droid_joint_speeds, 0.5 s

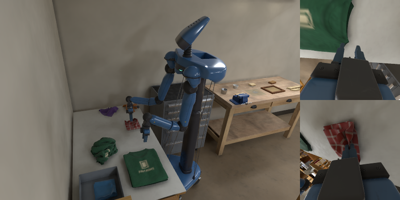R joints 22 9 83 30 -103 -18, 462 -254 35, 0 52 -85, 0 -85 -52, 4. L joints -6 -2 119 0 -112 5, 420 181 127, 8 -1 -100, -1 -100 1, 35. Torso joints 759. Base. Camera 733 1431 1206, -24 -85 -48, -97 25 3

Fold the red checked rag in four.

[0.00, 0.00, 0.00, 0.00, 0.00, 0.00, 0.64, 0.00, 0.00, 0.00, 0.00, 0.00, 0.00, 0.62, 0.000, 0.000, 0.000, 0.000]
